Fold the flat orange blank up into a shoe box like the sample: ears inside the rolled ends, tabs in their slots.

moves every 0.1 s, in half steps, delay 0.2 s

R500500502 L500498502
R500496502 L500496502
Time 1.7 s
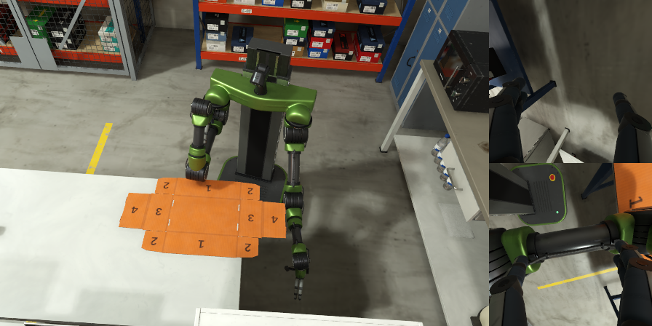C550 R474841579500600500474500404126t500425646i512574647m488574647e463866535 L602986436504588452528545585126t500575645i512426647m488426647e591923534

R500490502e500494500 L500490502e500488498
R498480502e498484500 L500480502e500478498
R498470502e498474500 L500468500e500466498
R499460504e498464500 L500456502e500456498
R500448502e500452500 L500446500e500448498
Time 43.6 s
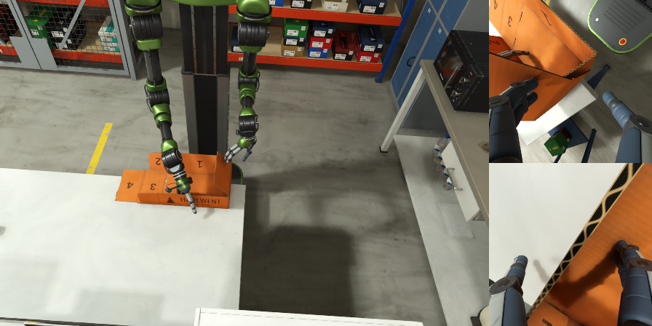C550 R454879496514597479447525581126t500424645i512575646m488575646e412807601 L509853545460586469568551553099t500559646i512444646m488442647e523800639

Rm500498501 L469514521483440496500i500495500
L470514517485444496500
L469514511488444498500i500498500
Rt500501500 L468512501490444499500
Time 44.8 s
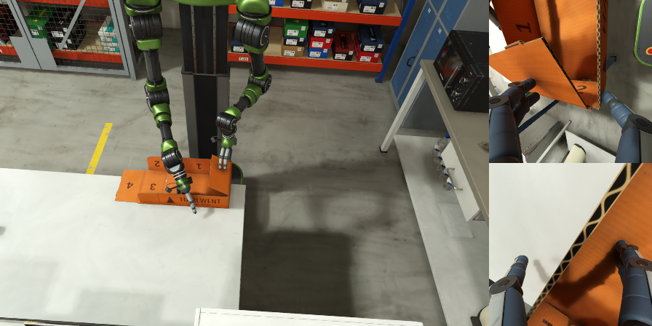C550 R454879496513597479447525581126t500425646i512574647m488573647e412807602 L498857538495584446525553581091t500553646i512443647m488448647e535802630

L499520494502528498500t500496500
L508520503500538500500t500497501i500501500m500499500
Ri500495501m500501500 L519514507500552498500t500498501i500501500
L527508504503564495500i500501500m500498499
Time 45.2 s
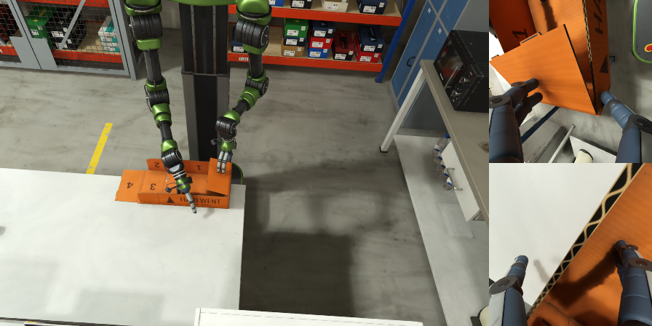C550 R453879497514597479446525581126t500425646i512574647m488572647e412807602 L497859536489585449536551578090t500554645i512444647m488449647e533803629

L528502498505562493500t500499500i500501500m500497499
Rm500501500 L523498489507554493500t500501500i500503500
L515496482505540493500m500498500
Rm500502499 L509496480503532495500t500497500i500505500m500501500
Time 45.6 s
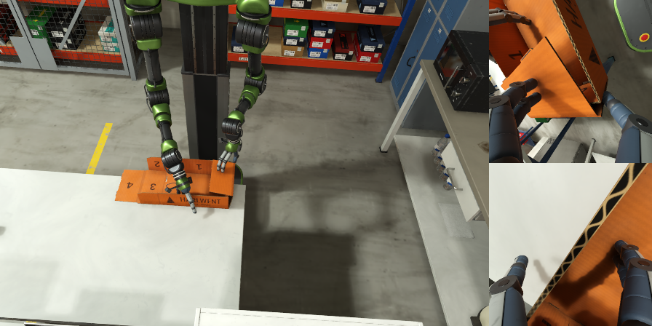C550 R454879496514597479447525581126t500425646i512572647m488572647e412807602 L501860538475587457559549564094t500556646i512443647m488447647e531802632

Ri500498501m500503499 L507496481499526496500t500493501i500505501m500505501
Rm500504499 L503496479500524498500
Ri500499501m500505499 L501494478500524498500m500504500
Ri500500501 L501494478500524498500
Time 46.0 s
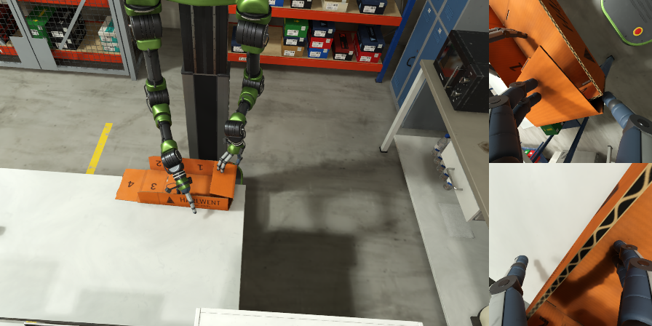C550 R454879496514597479447526581126t500425646i512571647m488571648e412807601 L502860535470588463569547555092t500556646i512444647m488450647e528803630

Ri500501500m500507498 L501494478499524496500
Ri500501500m500508497 L501492478501526496500t500494500
Ri500501500 L499492476501526494500
Ri500502500m500509497 L499492476503526493500
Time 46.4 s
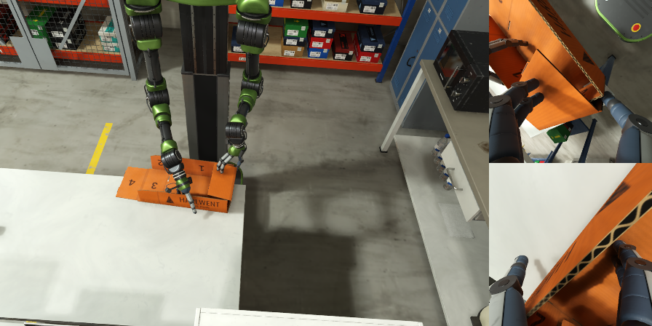C550 R454879496515597479446526580126t500425646i512572648m488570648e412807601 L502859533466588468576546546089t500555646i512446647m488452647e527804627

Ri500502499m500509496 L499492476503526493500
R502522514m500509496 L499492476503526493500
Rt500499500m500509496 L498492474501532492500
L498490472501538490500
